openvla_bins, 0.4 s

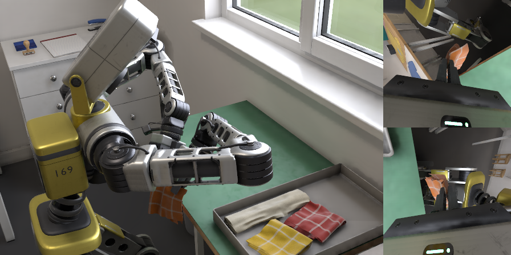R -40 175 1268, -49 87 8, -59 -26 -76, 7. L -94 148 1319, -24 96 -14, 58 26 77, 5. Base. Camera 875, -5 -86 -50

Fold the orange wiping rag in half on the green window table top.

132 129 133 128 128 128 10 132 129 133 128 128 128 15 128 128 128
